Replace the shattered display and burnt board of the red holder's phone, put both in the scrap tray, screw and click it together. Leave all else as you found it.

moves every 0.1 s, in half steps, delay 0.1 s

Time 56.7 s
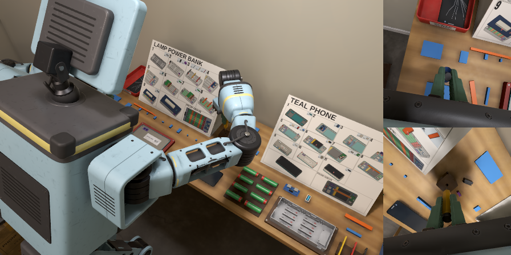C548 R530743476502600496591500542013e533687401 L401752525525591534581500441010e311698502

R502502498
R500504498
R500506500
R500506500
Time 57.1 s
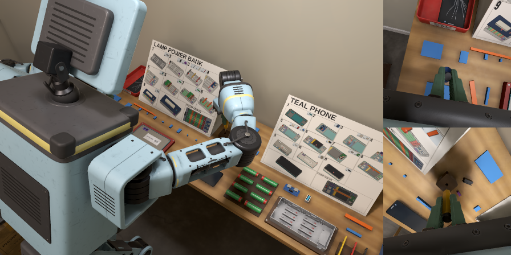C548 R531743476502600496591500542013e533687401 L401752525525591534581500441010e311698502

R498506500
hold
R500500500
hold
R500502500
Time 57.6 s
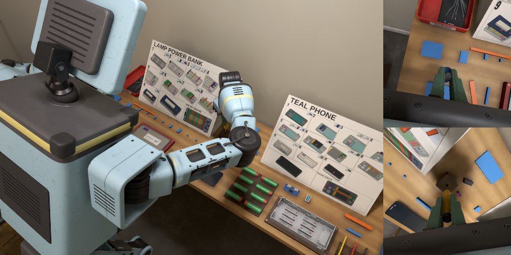C548 R530744476502600496591500542013e533688401 L401752525525591534581500441010e311698502

R500510500
R500522500
R500528500
R500526500
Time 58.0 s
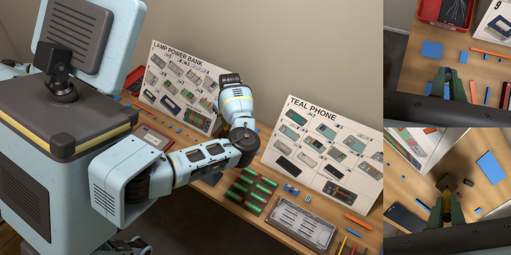C548 R530748476502600496591500542013e532690401 L401752525525591534581500441010e311698502

R500514500
hold
hold
R500502500498500500513
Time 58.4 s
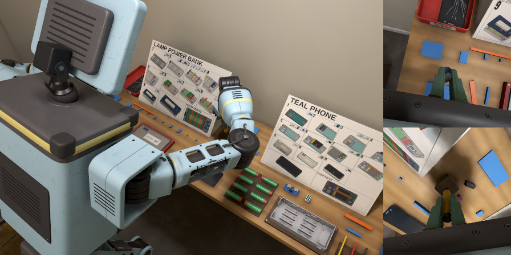C548 R531750476502600496591500542013e532690401 L401752525525591534581500441010e311698502

hold
R498500500500500500500
hold
hold
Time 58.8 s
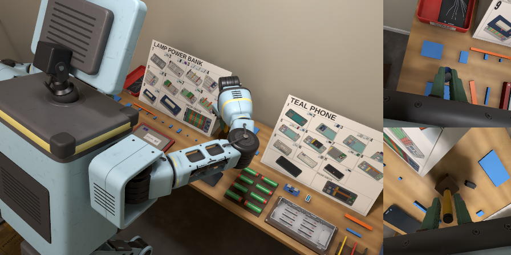C548 R530750476502600495591500542026e532691401 L401752525525591534581500441010e311698502

hold
R502506500502500500500
R502516502504500501500
R500522502506500503500
R500524502508500503500
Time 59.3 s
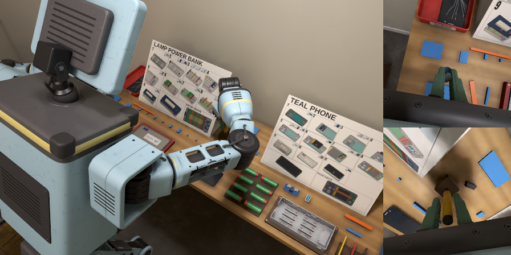C548 R530752476502600497591500542026e532692400 L401752525525591534581500441010e311698502

R500518502506500503500
hold
hold
R500500500
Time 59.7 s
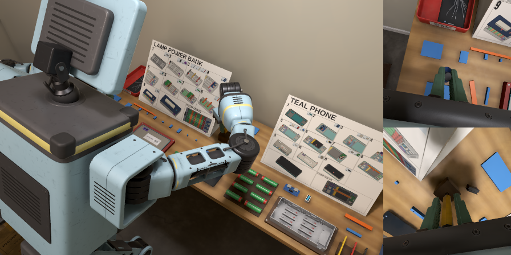C548 R530755477500600500591500542026e532694399 L401752525525591534581500441010e311698502

hold
R500500498500500500474
hold
R500500500
hold
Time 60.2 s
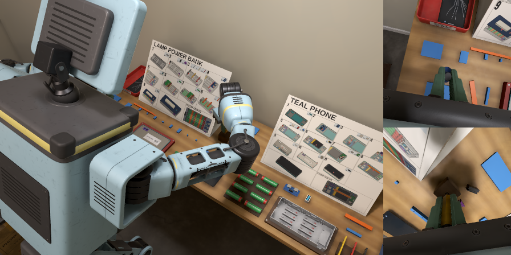C548 R530755477500600500591500542014e532694399 L401752525525591534581500441010e311698502

hold
hold
R500482500
R500464500e506478499
R500446500e508468499
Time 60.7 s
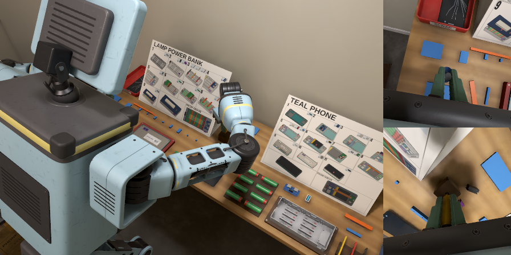C548 R530753477500600500591500542013e533692399 L401752525525591534581500441010e311698502

R496440499500502500500
R482444496500514500500
R463458493500530500500
R431478487500552502500
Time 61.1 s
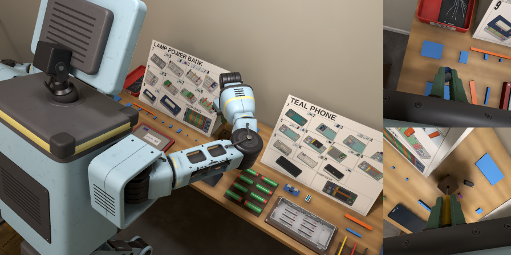C548 R529742476500600501592499538013e534687398 L401752525525591534581500441010e311698502

R406494482498568502500
R396502481498576502500
R397504483500578502500e490516513
R399506487499582504500e487516521
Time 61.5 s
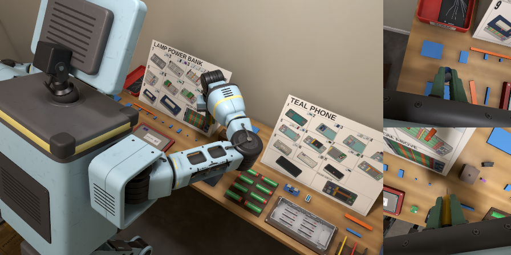C548 R508739472501600500599499486013e533690399 L401752525525591534581500441010e311698502

R402508492499586504500e480520528
R408508496498590502500
R413508501500592502500
R415512501500592502500
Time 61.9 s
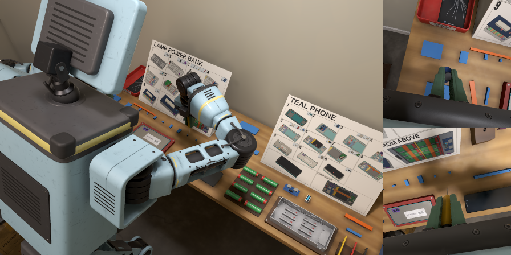C548 R490741471501600500577500436013e529694404 L401752526525590535581500442010e311698502

R421510504500590502500
R433508504498576502500
R449506504500556502500e475514525
R471502502500534500500
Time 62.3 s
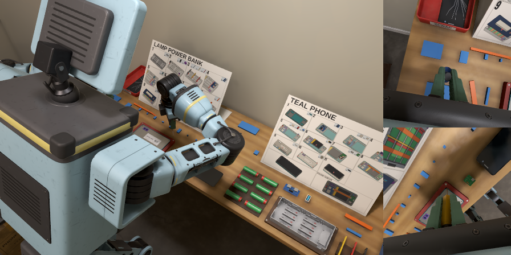C548 R472743471500600500519500402013e521701413 L401752525525591534581500442010e311698502

R488502500
hold
hold
hold
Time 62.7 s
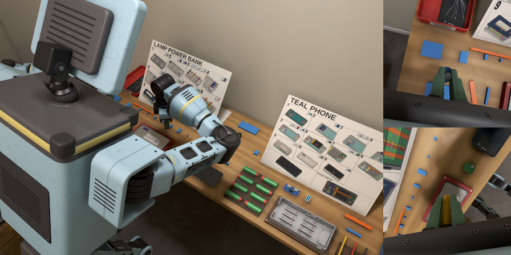C548 R470743472501600500509500400013e520701414 L401752525525591534581500441010e311698502

R502508500
R502518498
R504524499500502500500
R504522499
R502512498
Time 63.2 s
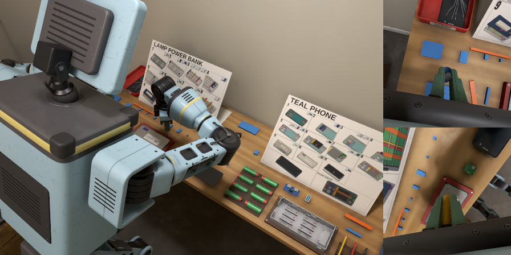C548 R470747471500600500508500400013e520703413 L401752525525591534581500441010e311698502

hold
hold
R498510500
R498520500
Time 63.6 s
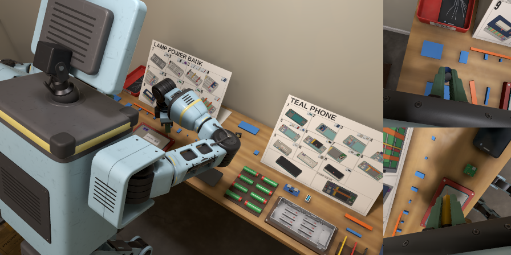C548 R470748471500600500508500400013e520703412 L401752525525591534581500441010e311698502

R498518500
R500510500
R500506500
R500504500500492500500
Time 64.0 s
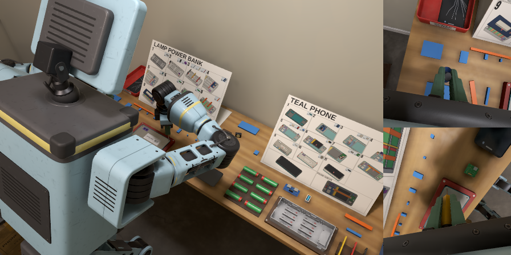C548 R470752471500600500508500400013e519705412 L401752525525591534581500441010e311698502

R500504500500452500500
R500504500500410500500e509478505
R500504500500388500500
R500504498500384498500
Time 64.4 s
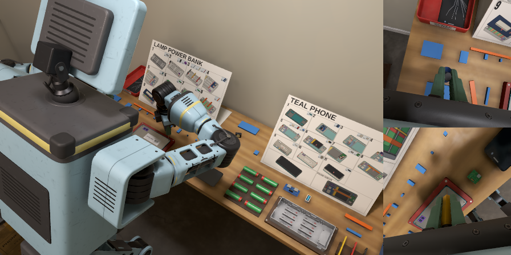C548 R470752471500600500550500413013e521702413 L401752525525591534581500441010e311698502

R500504498502384498500
R502502500500384500500e508474503
R502502500500384500500
R500502500500384498500
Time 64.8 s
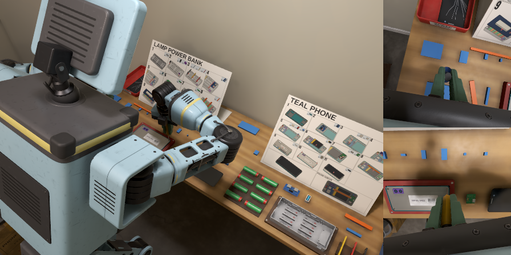C548 R470752471500600500598500482013e522697413 L401752525525590534581500442010e311698502

R500502500502384498500
R500502500500384498500e503478504
R500502500500386498500
R500502500500386498500
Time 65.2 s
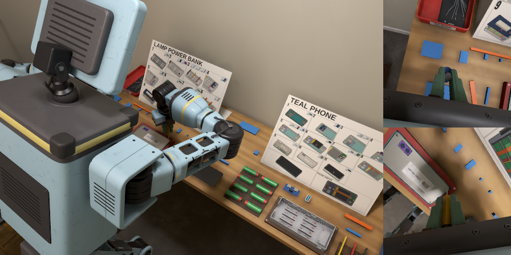C548 R470752471500600500578500563013e523693414 L401752525525590534581500441010e311698502

R500502500502384500500e503482504
R500502500502384500500
R500502502500384498500
R500502502500386498500
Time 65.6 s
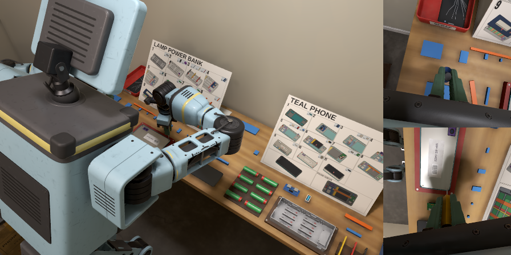C548 R471752471500600500504500600013e523689415 L401752525525591534581500441010e311698502

R500502502502386498500e499482504
R500502500502384500500
R500502502502384500500
R498502502500384498500
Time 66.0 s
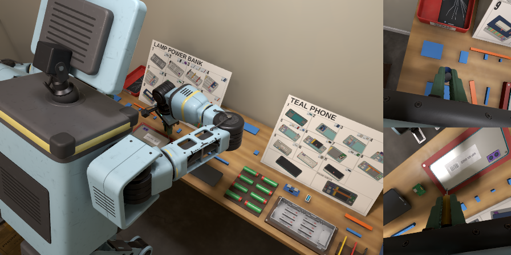C548 R471752471500600500435500576013e523686416 L401752525525590534581500442010e311698502

R498502502502384498500e499484506
R498502500502392500500
R498502500502432500500
hold
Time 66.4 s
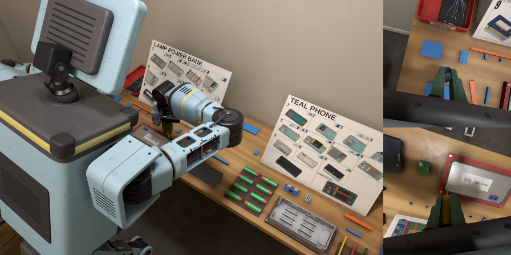C548 R470752471501600500400501496013e523683417 L401752525525591534581500441010e311698502

R498502500500496500500
hold
hold
R500498500
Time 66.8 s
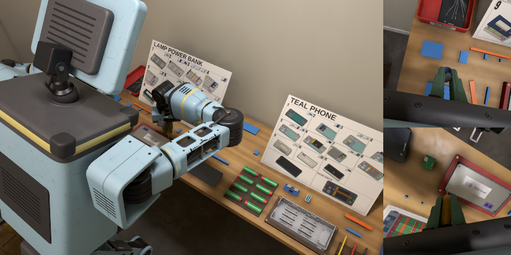C548 R470752471501600500400501491013e523683417 L401752525525591534581500441010e311698502

R500496500500508502500
R500494502500548502500
R500496500500592502500
R500498500500612500500e500508498
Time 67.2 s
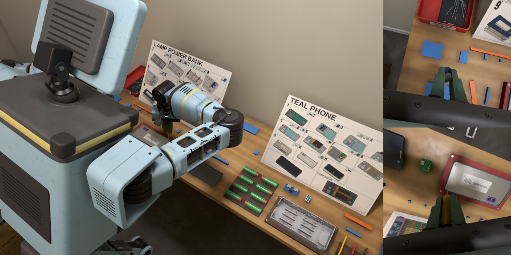C548 R470751472500600500403500526013e523685416 L401752525525591534581500441010e311698502

R500502500498614500500
R500500500498614500500
R500500498498614502500e501512496
R500500498500614502500
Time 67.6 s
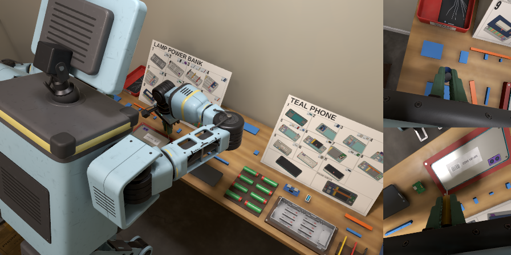C548 R470751471500600500456501590013e523687416 L401752525525591534581500441010e311698502

R500500498500616500500
R500500498498616500500e498512498
R500500500498614500500
R500500500498616502500
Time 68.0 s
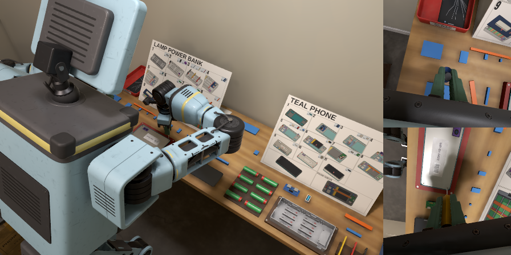C548 R471751471501600500528500596013e523689415 L401752525525590534581500441010e311698502

R500502500500616502500
R500500500500616500500e499514496
R500500498498616500500
R498500500500614502500
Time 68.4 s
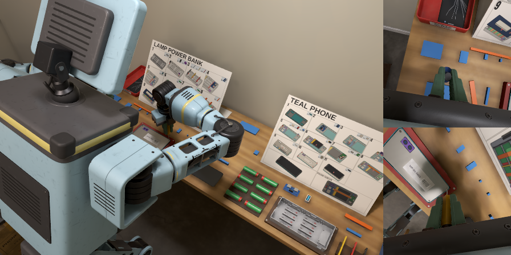C548 R470751471501600500595500531013e523694414 L401752525525590534581500441010e311698502

R498502500500616502500
R500500500500616500500e496516498
R500500500498614500500
R500500502498616502500
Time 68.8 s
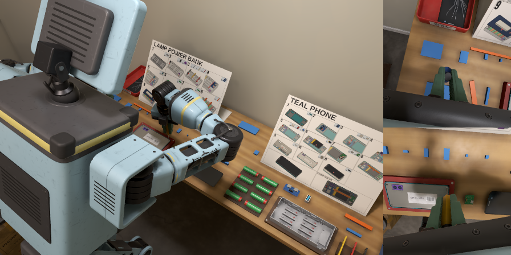C548 R470751471501600500586499449013e522698413 L401752525525591534581500441010e311698502

R498500500500616502500
R500500500500614500500e494518497
R500502500500606500500
R500506502500568500500
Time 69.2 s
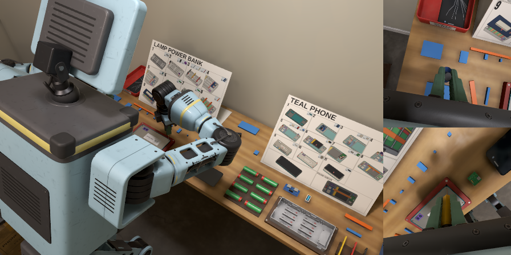C548 R470751471500600500520500402013e520703412 L401752525525591534581500441010e311698502

R500508500500518500500
R500506500500456500500
R500504498500410500500
R500504498500388500500e509474505
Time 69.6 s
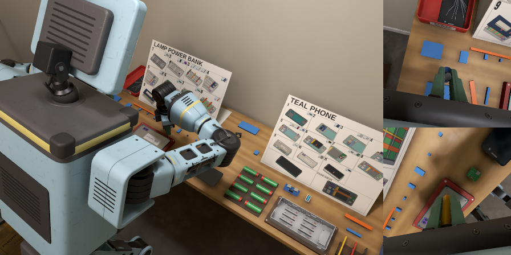C548 R470752471500600500531500405013e520703412 L401752525525590534581500441010e311698502

R500504498500382498500
R500504498500382498500
R500504498500382498500
R500504500500382500500e505476505
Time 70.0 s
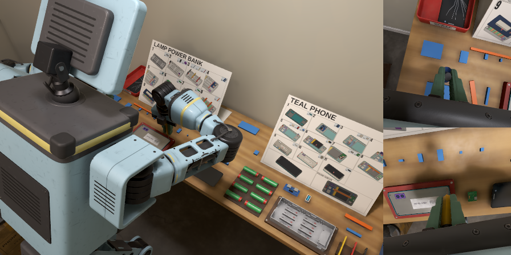C548 R470752471501600500596499470013e522697413 L401752525525591534581500441010e311698502

R500504500500382500500
R500504500500384500500
R500504500500382498500
R500504500500382498500e503480504
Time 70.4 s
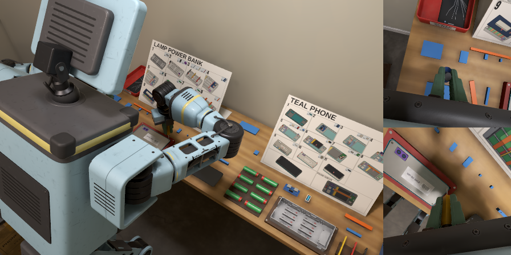C548 R470752471501600500585500553013e523693414 L401752525525591534581500441010e311698502

R500504500500382500500
R500504500500382500500
R500504500502382500500e502482502
R500504500502382500500
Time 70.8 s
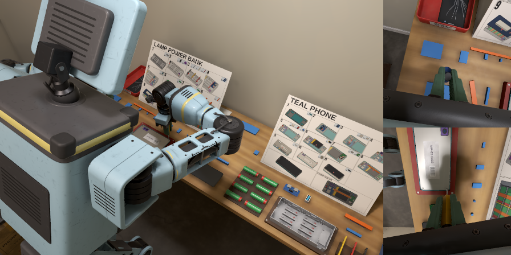C548 R471752471500600500515500599013e523689415 L401752525525590534581500441010e311698502

R500504500502382498500
R498504502500382498500
R500504502500382498500e499484506
R500504502502384500500
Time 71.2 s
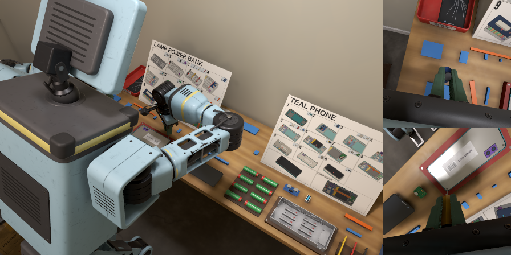C548 R470752471501600499435501576013e523686416 L401752525525591534581500441010e311698502

R498504500502384500500
R498504500502382500500
R498504500502390500500e499486504
R498504500500430500500
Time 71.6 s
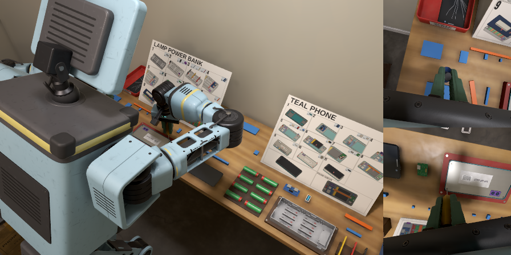C548 R470752471501600500400501503013e523683417 L401752525525591534581500441010e311698502

hold
hold
hold
R500500500
R500496500502506502500
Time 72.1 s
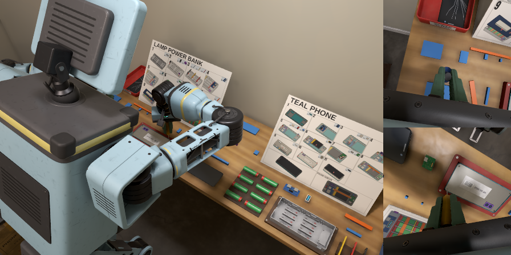C548 R470752471501600499400501492013e523683417 L401752525525591534581500441010e311698502

R500494500500546502500
R500496500500590502500
R500500500500610500500
R500500500498614500500e500508498
